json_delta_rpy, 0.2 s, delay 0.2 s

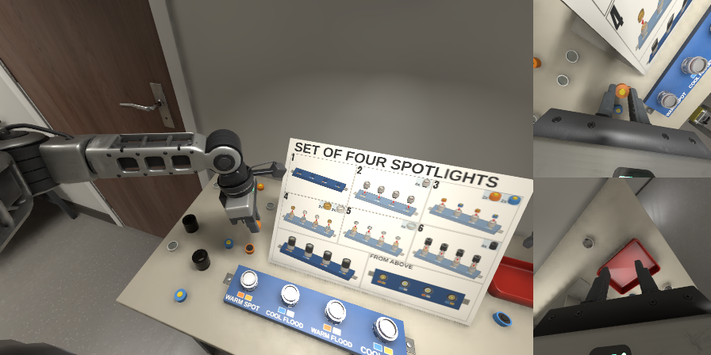R 500 -481 93, 0 0 -100, -53 -85 -1, 44. L 407 132 88, 6 -21 -98, -97 -26 0, 23. Base. Camera 120 22 507, 71 20 -67, 27 -96 0

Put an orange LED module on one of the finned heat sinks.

{"left": {"position": {"x": -38.7, "y": -6.6, "z": 3.9}, "rotation": {"roll": 0.5, "pitch": -0.2, "yaw": -5.9}, "grip": 0.15}}
